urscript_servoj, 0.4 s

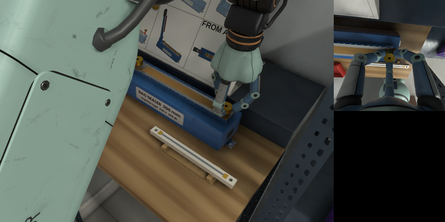R joints 16 29 83 3 60 121, 519 -152 102, -1 0 -100, -75 -66 1, 22, tips 0 -18 146, 16 10 146, -17 10 146. Torso joints 239. Base. Camera 48 -141 517, 70 17 -70, 28 -96 4
servoj([0.2829, 0.4982, 1.4467, 0.0515, 1.0495, 2.1125])
rq_move(215)
set_thumb([0.000, -0.018, 0.146])
set_index([0.016, 0.010, 0.146])
set_middle([-0.017, 0.010, 0.146])
set_torso([0.239])
set_base([0.000, 0.000, 0.0000])

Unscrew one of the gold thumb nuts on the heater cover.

servoj([0.2853, 0.4942, 1.4511, 0.0536, 1.0452, 1.2182])
rq_move(241)
set_thumb([0.000, -0.009, 0.143])
set_index([0.005, 0.002, 0.141])
set_middle([-0.004, 0.003, 0.140])
set_base([0.000, 0.000, 0.0003])
